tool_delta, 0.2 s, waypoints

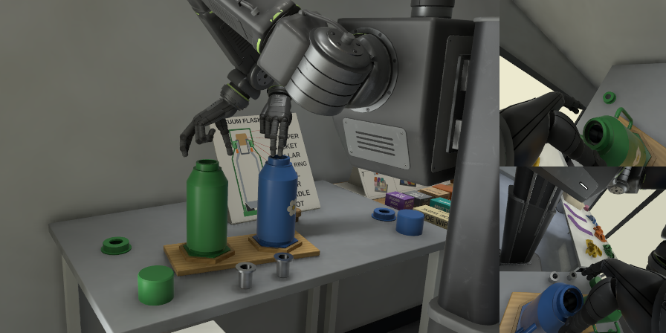R 77 249 1116, 0 100 0, -22 0 -98, 81, tips 13 -9 104, 20 87 105, 5 88 105, -8 34 55, -18 33 50. L -83 249 1054, 0 100 0, 99 0 14, 81, tips 13 9 104, 20 -88 105, 5 -88 105, -8 -34 55, -18 -32 49. Base. Camera 501, 1 26 97, 100 -3 0

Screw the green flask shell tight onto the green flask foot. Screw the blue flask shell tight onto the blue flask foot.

R500500508t500500500i500500500m500500500r500500500l500500500 L500500508500500500500t500500500i500500500m500501500r500500500l500500500 B500500500
